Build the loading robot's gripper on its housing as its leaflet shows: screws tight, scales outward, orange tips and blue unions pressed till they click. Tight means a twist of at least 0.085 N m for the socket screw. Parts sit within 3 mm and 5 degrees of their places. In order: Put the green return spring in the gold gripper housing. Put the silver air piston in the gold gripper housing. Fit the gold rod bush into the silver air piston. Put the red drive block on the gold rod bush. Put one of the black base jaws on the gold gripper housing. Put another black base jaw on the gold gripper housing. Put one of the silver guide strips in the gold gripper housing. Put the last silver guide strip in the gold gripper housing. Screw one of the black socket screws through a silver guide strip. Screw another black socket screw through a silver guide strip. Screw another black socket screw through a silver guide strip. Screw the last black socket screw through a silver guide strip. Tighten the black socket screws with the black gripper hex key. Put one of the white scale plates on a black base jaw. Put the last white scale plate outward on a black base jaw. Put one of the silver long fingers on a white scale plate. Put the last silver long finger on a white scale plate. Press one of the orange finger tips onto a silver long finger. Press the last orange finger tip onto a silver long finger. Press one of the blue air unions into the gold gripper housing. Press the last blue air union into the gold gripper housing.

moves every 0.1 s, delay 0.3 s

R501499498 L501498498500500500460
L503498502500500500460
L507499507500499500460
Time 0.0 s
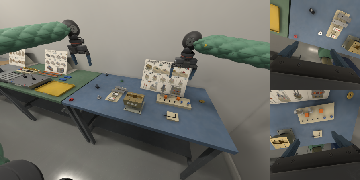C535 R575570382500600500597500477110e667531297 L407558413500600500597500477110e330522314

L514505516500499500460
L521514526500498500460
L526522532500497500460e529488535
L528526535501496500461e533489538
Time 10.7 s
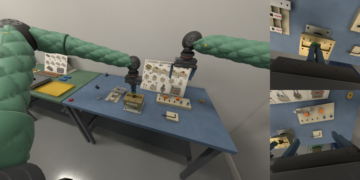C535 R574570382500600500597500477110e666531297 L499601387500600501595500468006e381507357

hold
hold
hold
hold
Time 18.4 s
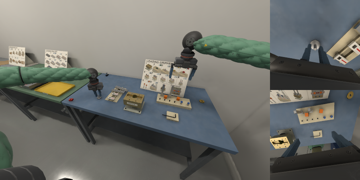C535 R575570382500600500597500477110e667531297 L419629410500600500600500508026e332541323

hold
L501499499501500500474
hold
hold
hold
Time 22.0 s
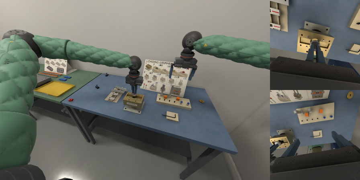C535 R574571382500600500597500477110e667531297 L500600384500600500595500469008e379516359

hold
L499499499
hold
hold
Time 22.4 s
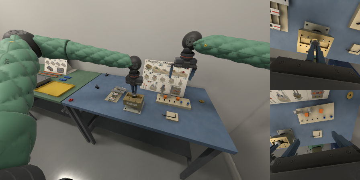C535 R574571382500600500597500477110e666531297 L500600384500600500595500469008e379516359

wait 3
L500502499
L500506499
L500507499
L500505499
L500504499
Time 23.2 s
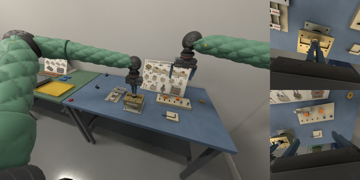C535 R574571382500600500597500477110e666531297 L500601384500600500595500469008e379516359

L500504498
hold
L499503499
hold
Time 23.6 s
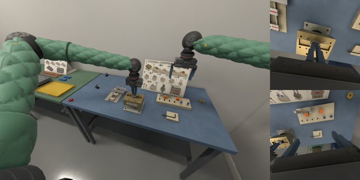C535 R574571382500600500597500477110e666531297 L500604384500600500595500469008e379518360

hold
L500501500
L501501500
hold
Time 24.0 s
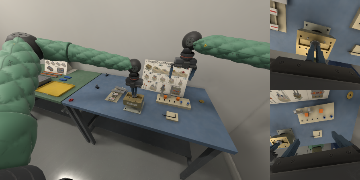C535 R574571382500600500597500477110e666531297 L500604384500600500595500469008e379518360

L499500500
hold
L498501500
L498501499
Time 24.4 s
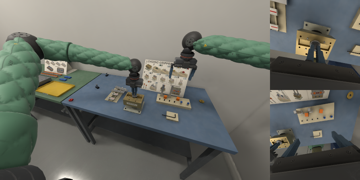C535 R574571382500600500597500477110e666531297 L500604384500600500595500469008e380518360

L498501498
L499500497
L500500497
L501500498
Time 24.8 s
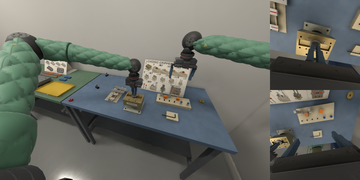C535 R574571382500600500597500477110e666531297 L500604384500600501595500469008e379518360

L501500499
L500501500
hold
L499501500
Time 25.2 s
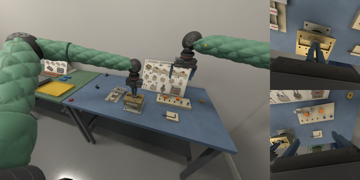C535 R574571382500600500597500477110e666531297 L500604384500600500595500469009e380518360

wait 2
L500501499
L501501499
L501500500
L501500501
hold
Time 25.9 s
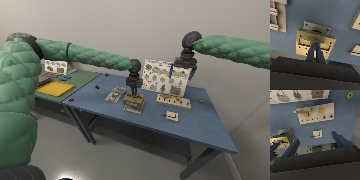C535 R574571382500600500597500477110e666531297 L500604384500600500595500469009e379518360

L499501500
L498501500
L497501500e503501502
L497501499
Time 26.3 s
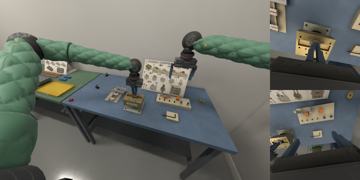C535 R574571382500600500597500477110e666531297 L500604385500600500595500469009e380518360

L497501498
L498501497
L498500496
L499500496
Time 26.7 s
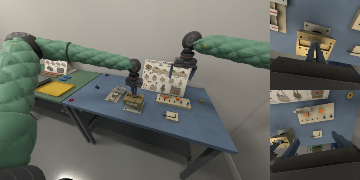C535 R574571382500600500597500477110e666531297 L500604385500600501595500469009e379518360

L501500497
hold
L502500499
hold
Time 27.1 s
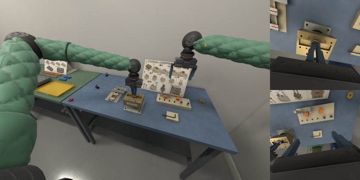C535 R574571382500600500597500477110e666531297 L499604384500600501595500469009e379518359

L501500500
L500500500
L499501500
hold
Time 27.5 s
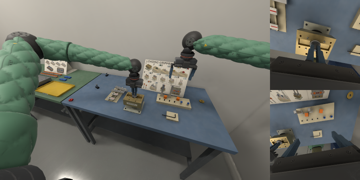C535 R574570382500600500597500477110e666531297 L500605384500600500595500469009e380518360

hold
L499494500
L499487500
L499487499
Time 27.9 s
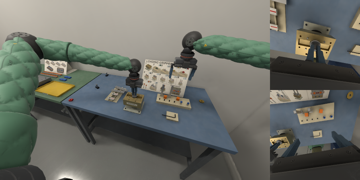C535 R574571382500600500597500477110e666531297 L500605384500600500595500469009e380518360

L499492498
L500495498
hold
hold
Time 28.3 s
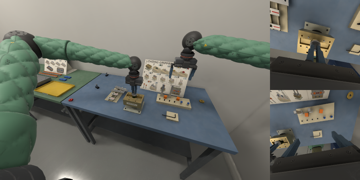C535 R574571382500600500597500477110e666531297 L500601384500600500595500469009e379517359

hold
hold
hold
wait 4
L499504498
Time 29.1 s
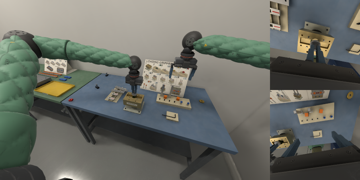C535 R574571382500600500597500477110e666531297 L500600384500600500595500469009e379516359

L499508497499501501500
L499507497
L500504498499500500500e506503504
L500502498498500500500
L499500497
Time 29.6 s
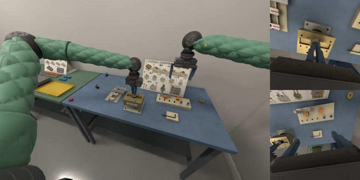C535 R574571382500600500597500477110e666531297 L500603384499600499595501469009e379517359

L500500498498500501500
L500501499497500501500
L500502500495500501500
L500502500494500502500
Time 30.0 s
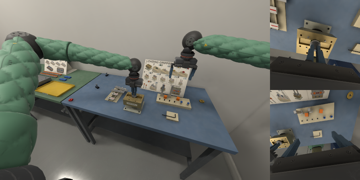C535 R574570382500600500597500477110e666531297 L499604383499600497595500469009e380517360

hold
hold
hold
L499507500499499500500
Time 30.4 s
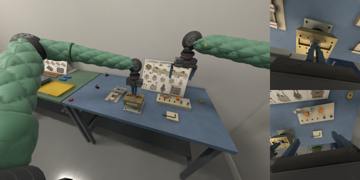C535 R574570382500600500597500477110e666531297 L500605383496599490595500468009e382519361

L500514500498500501500
L500514500
L500510499500500500500
L500504499e504502503
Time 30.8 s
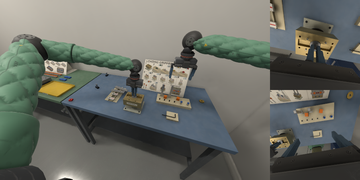C535 R574570382500600500597500477110e666531297 L499608384496599488595500469009e382520362

Le506501503
hold
hold
L499499499500500500510
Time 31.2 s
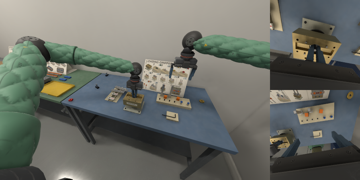C535 R574570382500600500597500477110e666531297 L500612384496599488595500469009e383522363

hold
hold
hold
hold
hold
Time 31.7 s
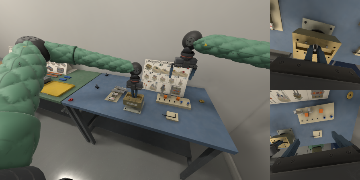C535 R574570382500600500597500477110e666530297 L499612384496599488595500469019e383522363

R505498500500501500460 L500491499500500500525
R512499501500501500460 L498484499
R523507503500503500460 L486480500500499500500
R533516505500505500460 L472481502501498500500e478497487
R539523506500506500476 L457488504501497500500e467502481
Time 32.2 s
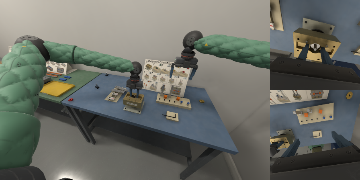C535 R576570382500600500597500476108e667531296 L499609384496599488595500469044e383521362

R540525506501506500500 L449496505501497500500e461509478
R542528507501508500500 L443502506501497500500e459512475
R540529507500508500500 L444503506501496500500
R540530507500508499500 L445504507502495501500
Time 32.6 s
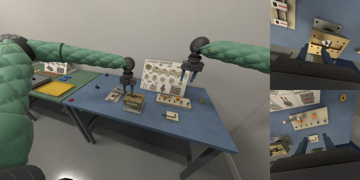C535 R588577385499600500595500470052e671535291 L488604385496599489596500471044e372519356

R540530507500509499500e506514492 L446505506502496501500e466515473
R541530507500509500500e505513492 L445505506501496500500e468515472
R541530506500509500500 L445505506502495500500e470516471
R540532506501509499500 L445505505502495501500e472517471
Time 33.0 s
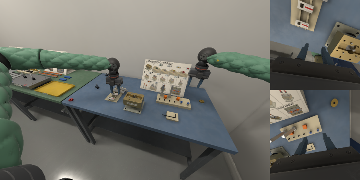C535 R609592389500600500590500457052e678542283 L461606389497600491598501478044e352526342

R540533507501508499500 L445505506502495501500e474517471
R539533506500508500500 L445506506502495500500e477516471
R536532506500507500500 L447507506502495500500
R534532505500506500500 L446507506502495500500
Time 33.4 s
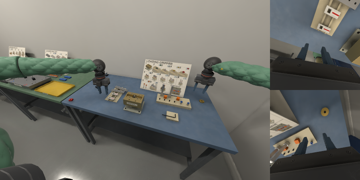C535 R627606392500600500584500445052e681548278 L437609392498600493599501485044e336533327

R530529505501505500500 L446507506502495501500
R520522502501504499500 L446507505502495501500
R510514501 L447507505501495500500
R504506500 L445509505501495500500
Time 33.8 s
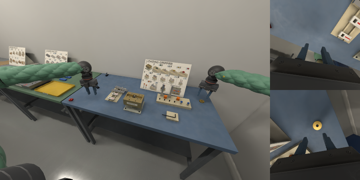C535 R642621395499600499578500437052e683554275 L412612395499600496600501493044e324542311

R501500499 L447509506502496500500
L446509506502496500500
L449510505502496500500
L452511505501496501500
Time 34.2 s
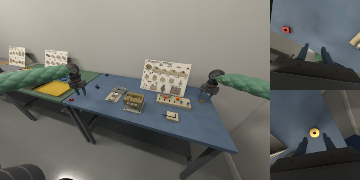C535 R647627396500600500576500435052e683557275 L388617398500600497600500500044e317550297

L457511505501497501500
L470510503
L483508501501499500500
L493503500
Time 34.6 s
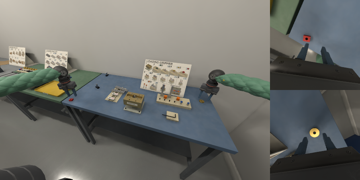C535 R647626396500600500576500435052e683557275 L366622402500600499600500506044e314556288

hold
hold
hold
hold
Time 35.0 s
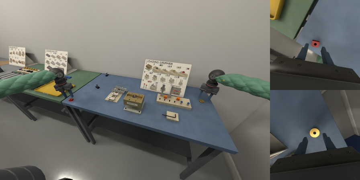C535 R647627396500600500576500435052e683557275 L359626403500600500600500507044e313557285

hold
hold
R501498498 L502498498
hold
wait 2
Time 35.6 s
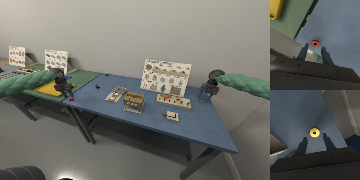C535 R647627396500600500576500435052e683557275 L359625402500600500600500507044e313557285

R501502499500508501500
R502504500500515501500
R503505500500517500500
R503505500500517500500e496500509
R503506500500517500500
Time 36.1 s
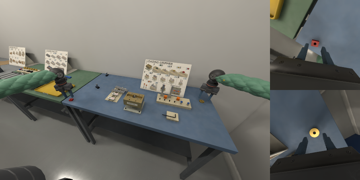C535 R647627396500600500573500431052e683557275 L359626402500600500600500507044e313557285

R502505501501516500500
R502508500501510500500
R501510499500503500500
R501507499
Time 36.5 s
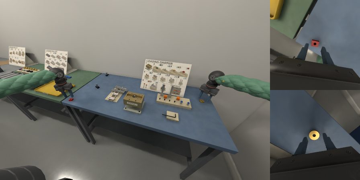C535 R648629396500600500553500415052e683557275 L359625402500600500600500507044e313557285

R501504499
hold
hold
hold
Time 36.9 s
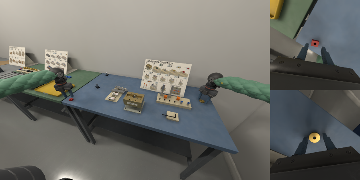C535 R648633397500600500545500411052e683558276 L359625402500600500600500507044e313557285

R500499499500500500460
R500499499500500500460
R501499499500500500460
R501499498500500500490
R501499498500500500490
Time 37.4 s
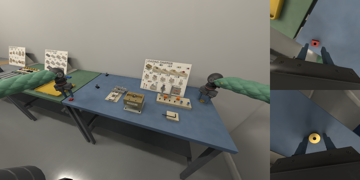C535 R648634397500600500545500411052e683559276 L359625402500600500600500507044e313557285

R501499499500500500490
hold
R500499499
hold
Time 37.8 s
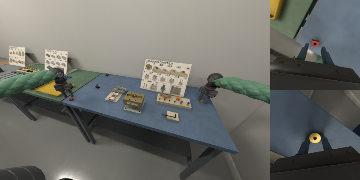C535 R648634396500600500545500411038e683559276 L359625402500600500600500507044e313557285

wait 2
R501492499
R498485498
R484480497501498500500
R469477496501496500500
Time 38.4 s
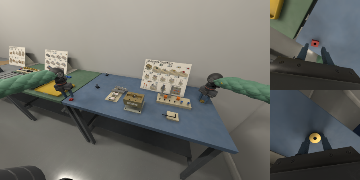C535 R648633396500600499545499411038e683559276 L359625402500600500600500507044e313557285

R457477496500495500500
R451481495499494501500
R450484494499493501500e489495521
R449484495500492500500e488493522
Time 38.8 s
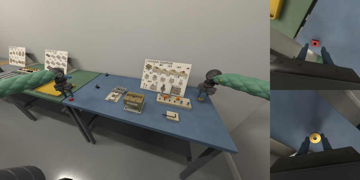C535 R639625396500600501549500413038e682556276 L359625402500600500600500507044e312557285

R450485495500492500500e486493524 L501497499
R450486494500492501500
R450486494500492501500
R448485494500491500500
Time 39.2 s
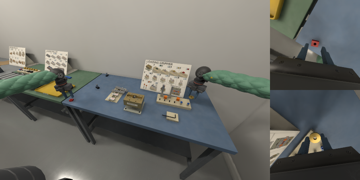C535 R619620394500600500557500418038e679554283 L359626402500600500600500507044e313557285

R449487494500491500500
R448486494500491501500e479494529
R448487495500491501500e477492530
R449488494500491500500
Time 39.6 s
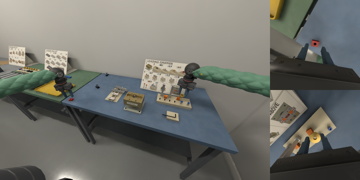C535 R593613392500600500568500427038e674551292 L359625402500600500600500507044e313557285

R449489494500490500500
R449488494500490501500
R448488494500491501500
R449489495500492500500
